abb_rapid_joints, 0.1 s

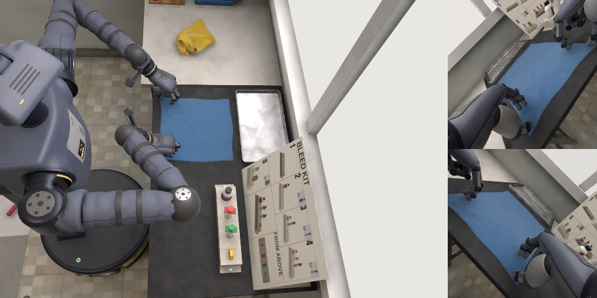R joints 89 7 -109 128 41 -94 118, 368 45 847, 5 1 -100, 99 13 5, 30, tips 15 24 124, 23 69 125, 6 70 125, -10 41 66, -22 39 59. L joints -11 81 -7 137 52 -49 30, 395 270 846, 5 -2 -100, -90 44 -5, 30, tips 15 -25 124, 24 -69 125, 6 -69 125, -10 -40 66, -21 -39 59. Torso joints 630. Base. Camera 368 -518 1995, 17 42 -89, 98 -16 11
T_ROB_R: MoveAbsJ [88.5,7.5,-108.6,127.7,41.2,-94.3,117.6], vmax, fine, tool0;
T_ROB_R: g_MoveTo 30.3;
T_ROB_R: Set_thumb [14.9,24.2,124.5];
T_ROB_R: Set_index [23.4,69.2,125.0];
T_ROB_R: Set_middle [6.2,69.8,124.9];
T_ROB_R: Set_ring [-9.6,40.6,65.6];
T_ROB_R: Set_little [-21.7,39.3,59.1];
T_ROB_L: MoveAbsJ [-10.8,80.7,-7.3,137.4,51.6,-48.5,29.6], vmax, fine, tool0;
T_ROB_L: g_MoveTo 29.6;
T_ROB_L: Set_thumb [15.1,-24.6,124.4];
T_ROB_L: Set_index [23.5,-69.3,125.1];
T_ROB_L: Set_middle [5.8,-69.0,125.3];
T_ROB_L: Set_ring [-9.6,-40.4,66.2];
T_ROB_L: Set_little [-20.9,-39.0,59.2];
Set_torso [629.8];
Set_base [0.0,0.0,0.0];

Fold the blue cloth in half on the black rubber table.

T_ROB_R: MoveAbsJ [87.5,6.9,-109.7,126.6,39.8,-93.8,117.6], vmax, fine, tool0;
T_ROB_R: g_MoveTo 30.2;
T_ROB_R: Set_thumb [14.9,23.7,123.6];
T_ROB_R: Set_index [23.4,68.6,125.0];
T_ROB_R: Set_middle [6.2,70.3,124.8];
T_ROB_R: Set_ring [-9.6,40.6,65.7];
T_ROB_R: Set_little [-21.4,39.5,58.3];
T_ROB_L: MoveAbsJ [-9.8,78.4,-9.3,136.8,49.9,-49.3,28.7], vmax, fine, tool0;
T_ROB_L: g_MoveTo 29.7;
T_ROB_L: Set_thumb [15.2,-24.3,124.5];
T_ROB_L: Set_index [23.3,-69.2,125.9];
T_ROB_L: Set_middle [5.8,-69.2,125.3];
T_ROB_L: Set_ring [-9.6,-40.5,66.4];
T_ROB_L: Set_little [-20.7,-39.0,59.1];
